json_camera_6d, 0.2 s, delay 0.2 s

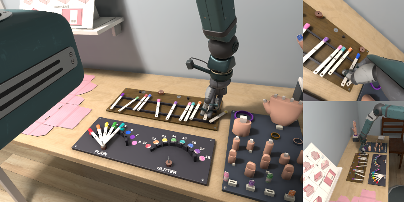R 197 48 688, -18 98 9, 48 1 88, 0, tips 43 47 119, 20 45 120, 5 40 64. Base. Camera 1273, -9 -82 -56
{"arm": {"position": [0.197, 0.048, 0.688], "rotation": [-0.856, -0.206, 0.474, 0.483, 0.010, 0.876], "gripper": 0.000, "thumb": [0.043, 0.047, 0.119], "index": [0.020, 0.045, 0.120], "middle": [0.005, 0.040, 0.064]}, "base": [0.000, 0.000, 0.000]}

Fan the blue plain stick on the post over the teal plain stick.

{"arm": {"position": [0.193, 0.038, 0.680], "rotation": [-0.856, -0.205, 0.475, 0.483, 0.012, 0.875], "gripper": 0.000, "thumb": [0.042, 0.047, 0.119], "index": [0.020, 0.046, 0.120], "middle": [0.005, 0.040, 0.064]}, "base": [0.000, 0.000, 0.000]}
